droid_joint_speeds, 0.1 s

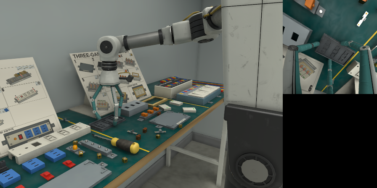R joints 68 47 -80 77 -104 79 118, 579 -259 14, 0 1 -100, -3 100 1, 82, tips 0 -48 199, 43 25 199, -39 22 199. Torso joints 396. Base. Camera -28 353 359, 57 -77 -27, -80 -59 1

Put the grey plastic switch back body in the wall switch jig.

[0.13, 0.09, 0.05, 0.17, 0.06, 0.18, 0.05, 0.61, 0.000, 0.000, 0.000, 0.000, 0.000, 0.000, 0.000, 0.000, 0.000, 0.000, 0.000, 0.000, 0.00]
